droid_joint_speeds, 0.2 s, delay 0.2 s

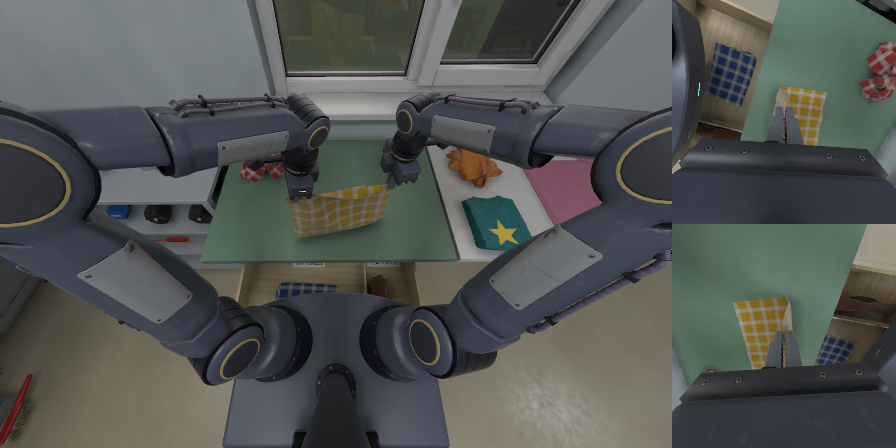R joints -7 20 11 102 -27 61 -75, 448 -153 995, 10 2 -100, -96 -25 -10, 2. L joints -33 20 1 105 -30 77 -28, 379 108 1024, 4 24 -97, 96 25 10, 2. Torso joints 485. Base. Head 0 60. Camera 39 0 1482, 50 0 -87, 0 -100 0

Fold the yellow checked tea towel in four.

[0.06, -0.01, -0.04, 0.31, -0.02, -0.16, 0.04, 1.00, 0.01, 0.03, 0.04, 0.29, 0.12, -0.22, 0.10, 1.00, 0.000, 0.000, 0.000, 0.00, 0.00, 0.00]
